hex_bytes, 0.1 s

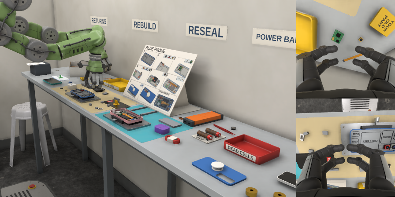R -281 424 1604, -12 99 -7, -57 -1 82, 4, tips 18 -10 130, 18 10 131, -18 10 131, -18 -10 131. L -294 429 2050, 7 100 4, -79 3 61, 39, tips 18 29 131, 18 -26 131, -18 -26 131, -18 26 131. Base. Camera 485, 0 28 96, 100 0 0

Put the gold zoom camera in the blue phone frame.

7C66EA7F67F87D2800F8780080080080080080080080080080080080080E8157FA8127EB995C348007E87FC8008008008008008008007F0800800800800
